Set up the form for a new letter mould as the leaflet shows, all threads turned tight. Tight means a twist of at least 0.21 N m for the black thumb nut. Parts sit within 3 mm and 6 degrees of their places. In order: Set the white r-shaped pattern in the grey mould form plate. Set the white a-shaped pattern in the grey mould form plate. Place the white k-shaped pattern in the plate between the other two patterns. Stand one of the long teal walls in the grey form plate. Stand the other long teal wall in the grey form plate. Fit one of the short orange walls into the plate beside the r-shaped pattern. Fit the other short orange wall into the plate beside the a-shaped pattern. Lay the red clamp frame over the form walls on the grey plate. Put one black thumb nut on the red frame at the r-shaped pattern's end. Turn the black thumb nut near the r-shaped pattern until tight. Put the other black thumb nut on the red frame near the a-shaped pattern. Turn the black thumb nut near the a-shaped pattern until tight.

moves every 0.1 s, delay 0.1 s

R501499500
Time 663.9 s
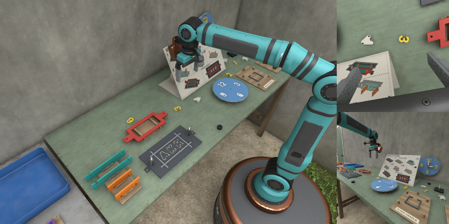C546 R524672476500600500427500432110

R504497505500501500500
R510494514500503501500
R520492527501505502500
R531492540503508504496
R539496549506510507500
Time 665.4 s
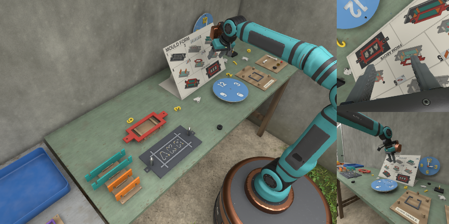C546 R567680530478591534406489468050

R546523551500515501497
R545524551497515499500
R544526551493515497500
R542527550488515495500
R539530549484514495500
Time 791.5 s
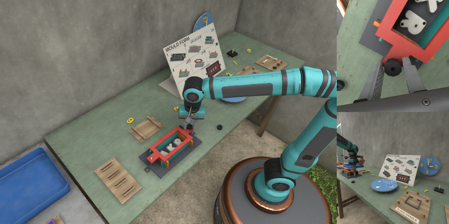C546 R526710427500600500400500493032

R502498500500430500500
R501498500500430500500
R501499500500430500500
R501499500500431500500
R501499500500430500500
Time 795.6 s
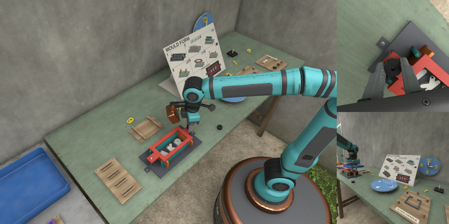C546 R527710427500600500493500400025

R501499500500570500500
R501499500500570500500
R501499500500570500500
R501499500500569500500
R501499500500569500500
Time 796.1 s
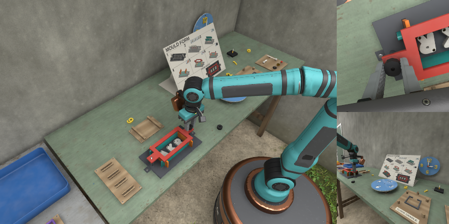C546 R527710427500600500410500456025

R501499500500570500500
R501499500500570500500
R501499500500570500500
R501499500500570500500
R501499500500570500500
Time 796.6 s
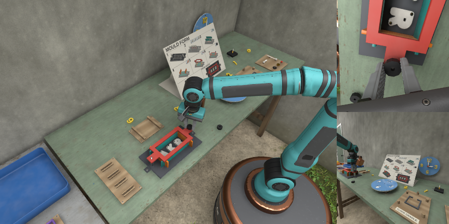C546 R526710427500600500416500555025

R501499500500570500500
R501499500500568500500
R501499500500551500500
R501499500500528500500
R501499500500510500500
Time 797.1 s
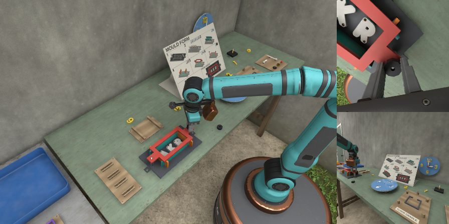C546 R526710427500600500490500599025

hold
hold
R501499500500500500510
R501499500500500500507
hold
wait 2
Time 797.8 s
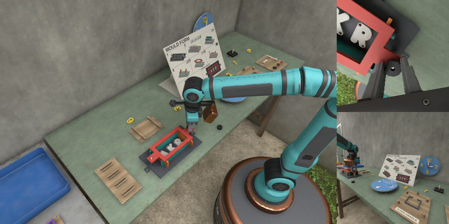C546 R526710427500600500499500600032

hold
R501498500500498500500
R501498500500482500500
R501499500500460500500
R501499499500442500500
R501499499500435500500
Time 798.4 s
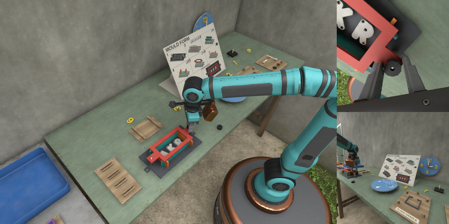C546 R526710427500600500481500598032

R501499499500433500500
R501499500500433500500
R501499500500433500500
R501498500500433501500
R502498500500433501500
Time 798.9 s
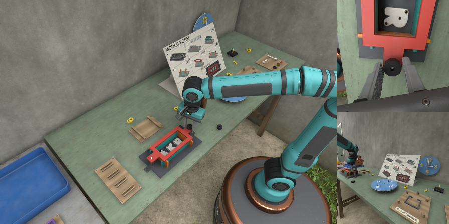C546 R526710427500600500404500529032

R502499500500433501500
R501499500501433500500
R501499500501433500500
R501499500501433500500
R501499500500433500500
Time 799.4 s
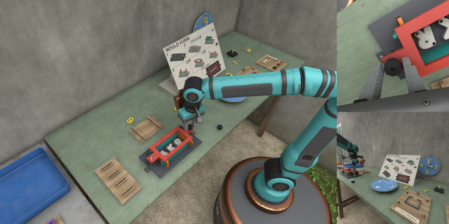C546 R526710427500600500418500443032

R501499500500433500500
R501499499500433500500
R501499499500433500500
R501499500500433500500
R501499500500433500500
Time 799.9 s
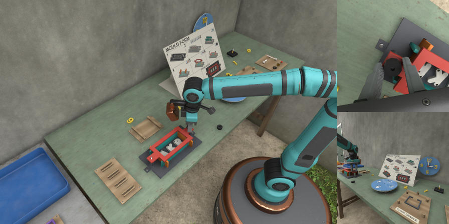C546 R527710427500600501514501401032

R501498500500433500500
R501498500500433500500
R501498500500433500500
R501499500500433499500
R501499500500433499500
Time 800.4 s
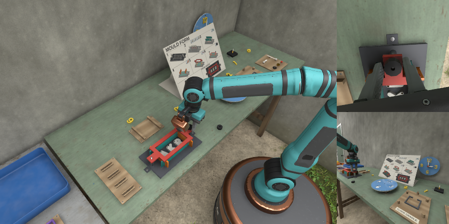C546 R526710427499600501586501450032

R501499500500433499500
R501499500500433500500
R501499500500433500500
R501499499500435500500
R501499499500451500500
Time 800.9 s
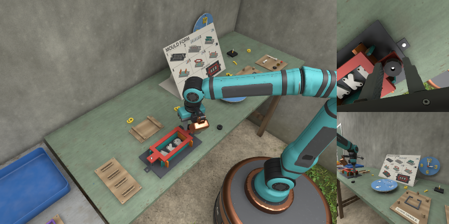C546 R527710427500600500584500554032

R501499499500473500500
hold
R501499500500499500483
hold
R501499500500500500500
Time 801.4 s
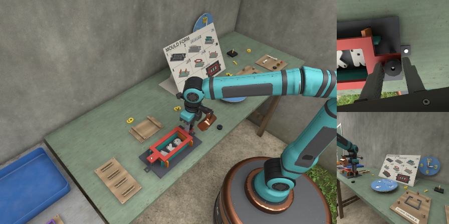C546 R527710427500600500562500579025

hold
R501499500500501500500
R501499500500518500500
R501499500500540500500
R501499500500558500500
R501499500500565500500
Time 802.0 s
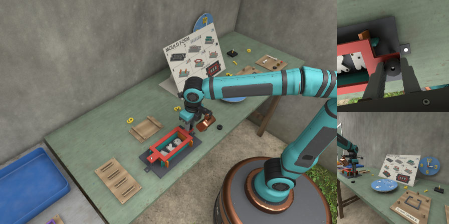C546 R527710427500600500575500567025

R501499500500567500500
R501499500500567500500
R501499500500567500500
R501499500500567500500
R501499500500567500500
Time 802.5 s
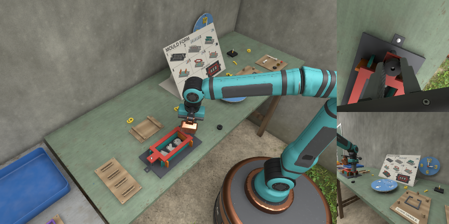C546 R526710427500600500594500465025

R501499500500567501500
R501499500500567501500
R501499500500567501500
R501499500500567501500
R501499500500567501500
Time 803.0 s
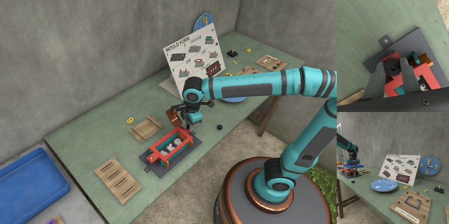C546 R526710427500600500521500402025

R501499500500567501500
R501499500500567501500
R501499500500567501500
R501499500500567501500
R501499500500567501500
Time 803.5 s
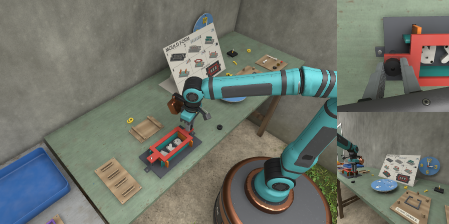C546 R526710427500600500429500429025

R501499500500567501500
R501499500500567501500
R501499500500567500500
R501499500500567500500
R501499500500567500500
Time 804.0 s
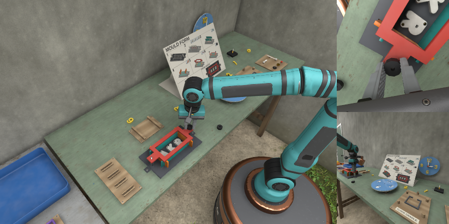C546 R527710427500600500402500521025

R501499500500567500500
R501499500500567500500
R501499500500567500500
R501499500500566500500
R501499500500549500500
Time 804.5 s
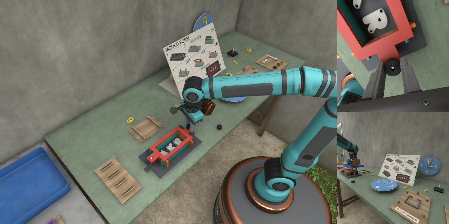C546 R527710427500600500465500594025

R501499500500528500500
hold
hold
hold
R501499500500500500510
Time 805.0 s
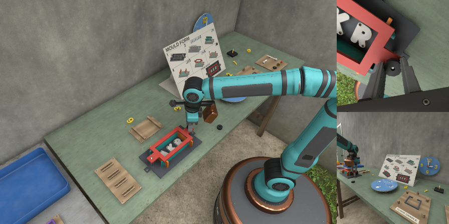C546 R527710427500600500498500600025

R501499500500500500508
R501499500500498500500
R501498500500482500500
R501498500501461500500
R501499500501444500500
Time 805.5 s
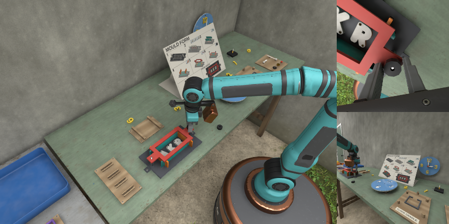C546 R527710427500600500494500600033

R501499499500436500500
R501499499500434500500
R501499500500434500500
R501499500500434500500
R501499500500435500500
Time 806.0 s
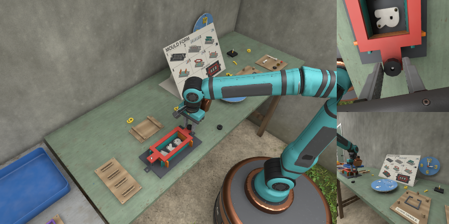C546 R526710427500600500413500549033

R501499499500434500500
R501499499500434501500
R502498500500434501500
R501498500500435500500
R501498500501435500500
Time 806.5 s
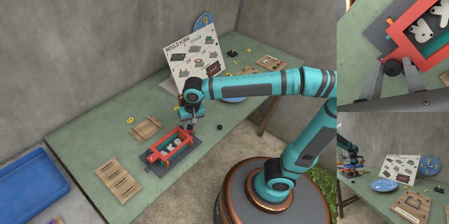C546 R526710427500600500407500463033

R501499500500434500500
R501499500500434500500
R502499500500434500500
R501499500500434500500
R501499500500434500500
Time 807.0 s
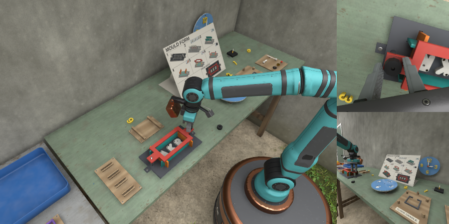C546 R526710427500600500479500402033

R501499500500435500500
R501499500500435500500
R501499500500434500500
R501499500500434500500
R501499500500434500500
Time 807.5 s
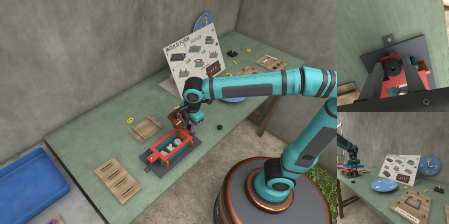C546 R527710427500600501569501428033

R501499499500435500500
R501499499500434500500
R501499500500434499500
R501499500500434499500
R501498500500436499500
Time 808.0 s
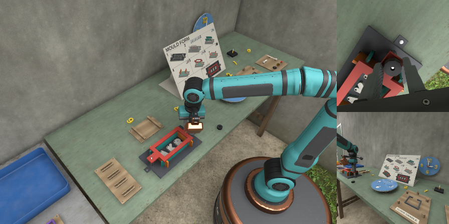C546 R527710427499600500598500518033

R501498500500452500500
R501498500500473500500
R501499500
R501499499500499500483
hold
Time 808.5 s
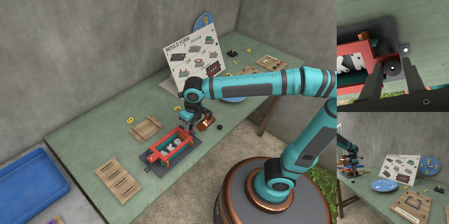C546 R526710427500600500569500572033

hold
R501499500
R501499500500501500500
R501499500500517500500
R501499500500539500500
R501499500500557500500
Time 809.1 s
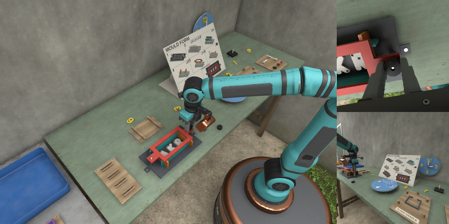C546 R526710427500600500572500569025

R501499500500564500500
R501499500500565500500
R501499500500566501500
R501499500500566501500
R501499500500566501500
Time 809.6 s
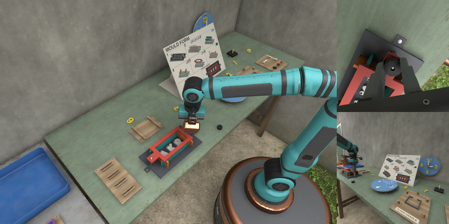C546 R527710427500600500597500476025

R501499500500566501500
R501499500500566501500
R501499500500566501500
R501499500500566501500
R501499500500566501500
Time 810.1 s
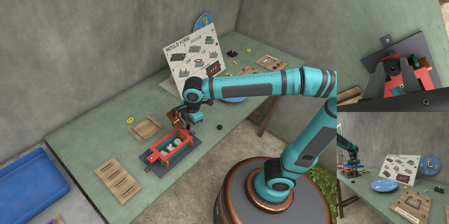C546 R527710427500600500534500406025

R501499500500565500500
R501499500500565500500
R501499500500566500500
R501499500500566500500
R501499500500566500500
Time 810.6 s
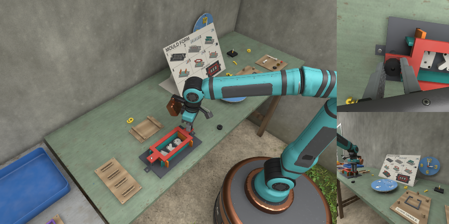C546 R527710427500600500449500414025

R501499500500566500500
R501499500500565500500
R501499500500498500500
hold
hold
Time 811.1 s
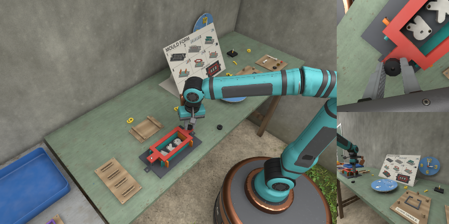C546 R527710427500600500402500482025

hold
hold
R501499500500503500500
R502499499500507500500
R502499499500511500500
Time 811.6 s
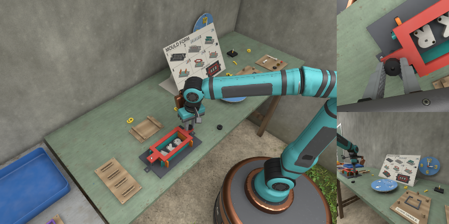C546 R527710427500600500410500456025

R502499499500513500500
R502499500500512500500
R502499500500510500500
R501499500500507500500
hold
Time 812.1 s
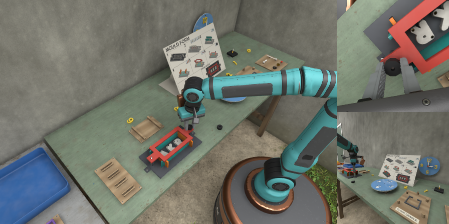C546 R527710427500600500405500468025

hold
hold
R502499499500502500512
hold
hold
